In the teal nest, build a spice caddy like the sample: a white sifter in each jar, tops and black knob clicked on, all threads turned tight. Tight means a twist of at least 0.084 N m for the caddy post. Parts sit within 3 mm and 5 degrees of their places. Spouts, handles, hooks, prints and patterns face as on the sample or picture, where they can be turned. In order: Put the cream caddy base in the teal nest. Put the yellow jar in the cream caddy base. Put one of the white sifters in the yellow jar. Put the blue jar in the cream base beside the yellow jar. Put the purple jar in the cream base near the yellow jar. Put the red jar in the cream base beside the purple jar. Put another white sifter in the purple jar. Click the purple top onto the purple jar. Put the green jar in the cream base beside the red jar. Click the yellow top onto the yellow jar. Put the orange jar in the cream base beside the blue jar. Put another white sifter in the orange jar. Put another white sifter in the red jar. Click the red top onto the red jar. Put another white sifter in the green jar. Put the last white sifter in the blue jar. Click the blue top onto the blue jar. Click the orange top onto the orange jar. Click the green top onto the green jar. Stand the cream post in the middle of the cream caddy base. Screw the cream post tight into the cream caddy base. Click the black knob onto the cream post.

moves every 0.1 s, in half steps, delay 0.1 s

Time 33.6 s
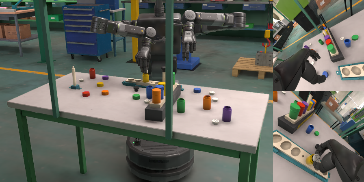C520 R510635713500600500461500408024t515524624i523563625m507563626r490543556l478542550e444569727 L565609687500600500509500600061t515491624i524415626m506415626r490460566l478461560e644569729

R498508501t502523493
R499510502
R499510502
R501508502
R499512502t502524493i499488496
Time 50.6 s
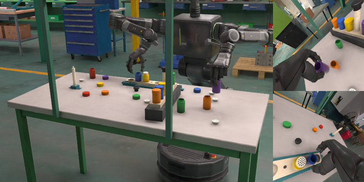C520 R496636720500600500410500457054t515512624i524581625m506581625r490541564l478540558e464571785 L592623620500600499554501584031t516478624i524432625m506432625r490458556l478458551e679583668

R448470529500516500500m501500500e494488554 L457480606
R439476536500518500500r500499501l500500501e497494563 L450486603
R431486542500520500500r500499501 L448492602
R423490545500522500500 L443496601
R419494546500524500500 L442496602
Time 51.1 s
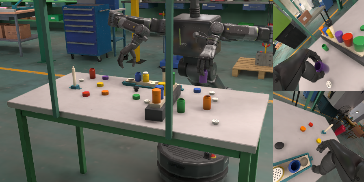C520 R483630727500600500405500470054t515512624i524581625m507581625r490540566l478539559e463570799 L582619643500600499554501584031t516478624i524432625m506432625r490458556l478458551e675579666

R418498548500526500500 L442498602
R416500549500526500500 L443500601
R416500549500526500500e508512558 L442502597e399474474
R416498549501526502500 L440504596
R418498548501526502500 L434508591
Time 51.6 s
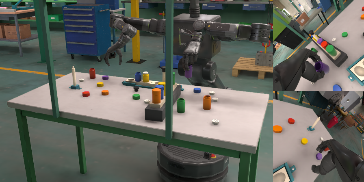C520 R462630738501600500400501491054t515512624i524581625m507581625r490540566l478539559e463575816 L567619668500600499554501584031t516478624i524432625m506432625r490458556l478458551e654574658

R418500548501526502500 L431514586
R419502546500524500500 L425520579e368494504
R423506545500524500500 L424524576e368498517
R429508543501522502500 L422530570e375506523
R434512539501520502500 L425536565e384514531
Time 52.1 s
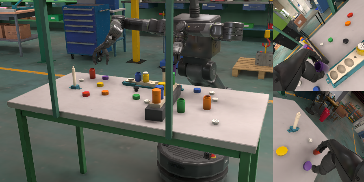C520 R438632751501600500401501516054t515512624i524581625m507581625r490540566l478539559e465578826 L546624691501600499555500584031t516478624i524432625m506432625r490458556l478458551e620571657

R443512533501518502500 L433538556
R452512528501516502500 L441538550
R464512521501512502500 L455532538
R473512516500510500500 L468528528
R484508511 L480520518
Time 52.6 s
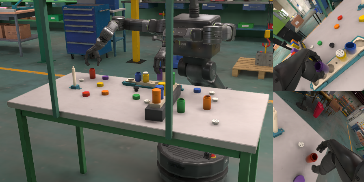C520 R425636758500600500404500529054t515512624i524581625m507581625r490540566l478539559e466580829 L530634704501600499555500584031t516478624i524432625m506432625r490458556l478458551e596576665

R493506506498504501500 L491512511t500481495r500499500
R499502502 L497504505
hold
hold
hold
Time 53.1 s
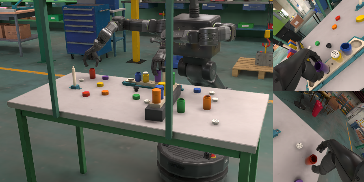C520 R423637760500600499405501532054t515512624i524581625m507581625r490540566l478539559e466581829 L527637705500600499555500584031t514478624i524432625m506431625r490457556l478458551e592579667

hold
L504498499t502482495
R504496499 L506498498
R506494498 L506500498
hold
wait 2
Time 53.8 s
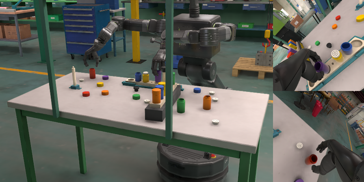C520 R423637759500600499405501531054t515512624i524581625m507581625r490540566l478539559e466581829 L528637705500600500555500584031t514478624i524432625m506431625r490457556l478458551e593579666

R501512502t500503500i500497500m500497500 L502498499t503482496
R501528502t500505500i500495500m500495500 L500502500
R501538502t500505500i500495500m500495500 L500506500
R502536499501500502500t500504500i500495500m500495500 L501508502
R502526499t500504500i500495500m500495500 L501508502
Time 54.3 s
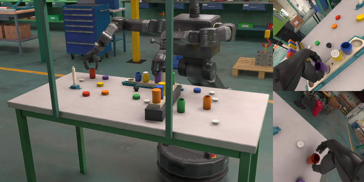C520 R423643759500600500405501532045t515517624i524576625m507576625r490540566l478539559e466582828 L527638705500600499555500584031t516478624i524432625m506432625r490457556l478458551e593579666

R504514501t500504500i500495500m500495500 L502510499
Rt500504500i500495500m500495500 L502512499
R502498501t500504500i500495500m500495500 L504514501
Rt500499500i500495500m500499500 L504516501e498504501
Rt500503499i500499499m500498499 L502514501502500501500
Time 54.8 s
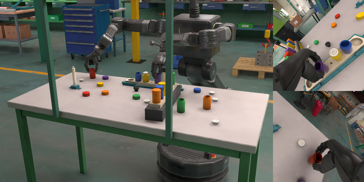C520 R423646759500600500405500531035t515520625i524570625m507570626r490540566l478539559e465583828 L527641705500600500555500584031t516478624i524432625m506432625r490457556l478458551e592582666

Rt501512498i499497499m499495498r500500498l501500498 L502508501
Rt502519496i499494498m499492497r500500497 L502502501500500500500
Rt502520496i499492498m500491497r500500497l501500497
Ri499491498m500490497r500500497
Rt501518496r500500497l501500498
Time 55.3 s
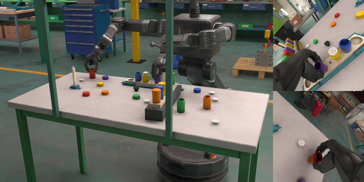C520 R423646759500600500405500531032t515523624i524569625m506569625r490540563l479539557e465582828 L527643705500600500555500584031t516478624i524432625m506432625r490457556l478458551e592582667

R504494499r500500497l501500498 Lt500490499i499505499m500504499
R506490498500498500500r500500497l500500498 L502496499t501500500i500501500m500501500
R512484497 Lt500501500i500499500m500499500
R517476493500496500500r500501497l500500498 L502496501t500501500i500498500m500498500
R524470489500494500500 L504496501t500501500i500497500m500497500
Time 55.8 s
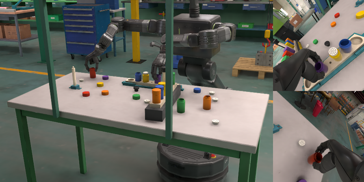C520 R424644759500600500405500530031t515522624i524569625m506569625r490540559l479540554e466582828 L527643705500600500555500584035t516480624i524431626m506431625r490457556l478458551e592582666

R531464485500492500500 L504494501t500502500i500497500m500497500
R542462480500490500500r500501499l500501499e499486498 L502490499t500507500i500490500m500492500r500502503l501502502
R551460473500486500500 L502484499t500505500m500492500r500503504l501503503
R560458469500482500500 L502474499i500494500r500500505l500501505
R569458466500480500500r499501499l500501499 L505462496r500500504l500500504
